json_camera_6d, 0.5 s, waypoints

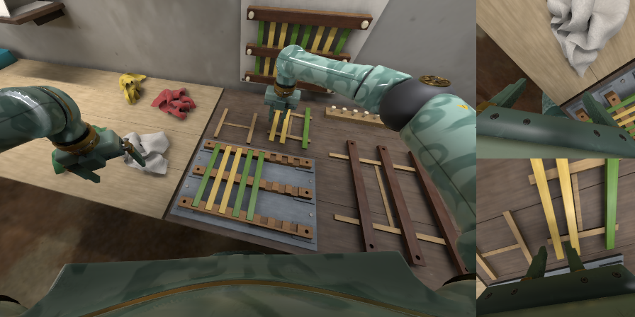R 149 -155 621, 0 55 84, 96 24 -16, 35. L -333 32 445, 0 54 84, 91 -35 23, 110. Base. Camera 519, 0 -54 -84
{"right": {"position": [0.149, -0.155, 0.621], "rotation": [0.287, -0.803, 0.522, 0.958, 0.238, -0.161], "gripper": 0.035}, "left": {"position": [-0.333, 0.032, 0.445], "rotation": [-0.422, -0.765, 0.487, 0.907, -0.354, 0.230], "gripper": 0.110}, "base": [0.000, 0.000, 0.000]}

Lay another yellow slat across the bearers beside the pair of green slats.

{"right": {"position": [0.155, -0.159, 0.643], "rotation": [0.290, -0.807, 0.514, 0.957, 0.240, -0.163], "gripper": 0.035}, "left": {"position": [-0.333, 0.032, 0.444], "rotation": [-0.422, -0.764, 0.488, 0.907, -0.354, 0.229], "gripper": 0.110}, "base": [0.000, 0.000, 0.000]}
